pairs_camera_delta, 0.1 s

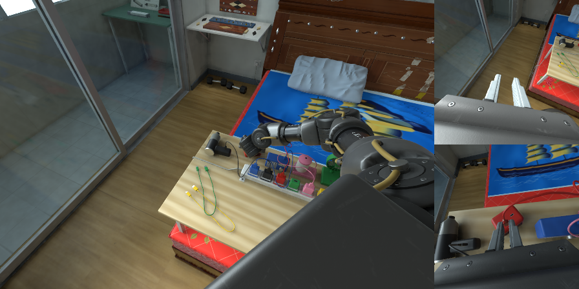R 172 2 991, 20 -1 98, 96 22 -20, 12. L -568 184 445, -2 -17 99, 97 22 5, 25. Base. Head -35 48. Camera 1601, 0 -67 -74

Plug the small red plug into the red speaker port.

R: position x=+0 y=+0 z=+0 grip=-9 | L: position x=+0 y=+0 z=+0 rotation rx=+0.1 ry=-0.1 rz=+0.1 | base forward=+0 left=+0 turn_left=+0.0
